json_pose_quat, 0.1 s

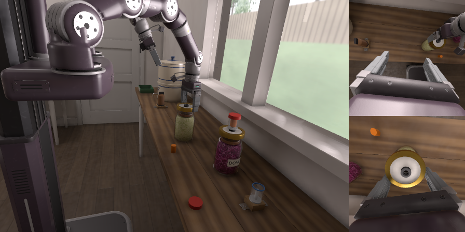R 502 78 920, 0 0 -100, -19 98 0, 91. L 386 274 1101, 46 -8 -89, -17 -98 0, 94. Base. Camera 123 -784 1219, 31 88 -35, 95 -31 7
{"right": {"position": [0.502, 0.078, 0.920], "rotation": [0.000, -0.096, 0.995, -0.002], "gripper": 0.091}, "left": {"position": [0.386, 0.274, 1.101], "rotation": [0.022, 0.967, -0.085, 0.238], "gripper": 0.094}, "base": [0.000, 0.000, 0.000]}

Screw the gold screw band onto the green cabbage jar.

{"right": {"position": [0.501, 0.071, 0.918], "rotation": [-0.006, 0.139, 0.990, 0.005], "gripper": 0.082}, "left": {"position": [0.386, 0.275, 1.101]}}
